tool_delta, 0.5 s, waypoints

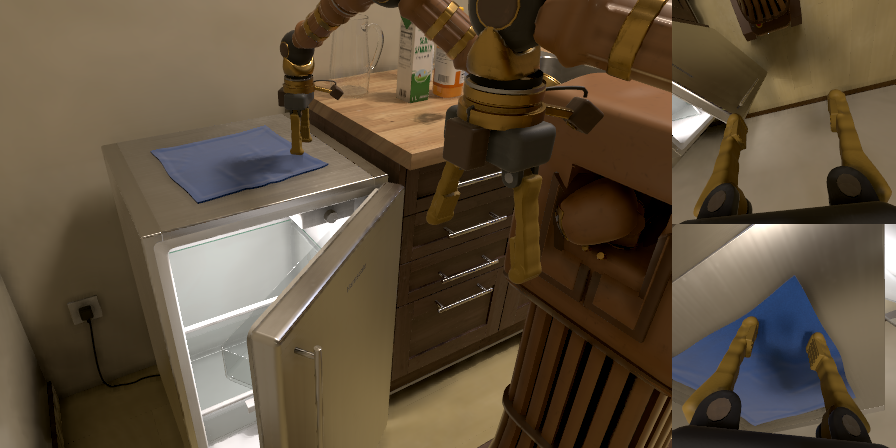R -82 436 1102, 0 100 -1, -20 -1 -98, 62. L 137 260 410, 0 100 0, 49 0 -87, 100. Camera 1343, 0 51 86, 100 0 0

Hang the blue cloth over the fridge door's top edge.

R511497544500500500500 L500500500
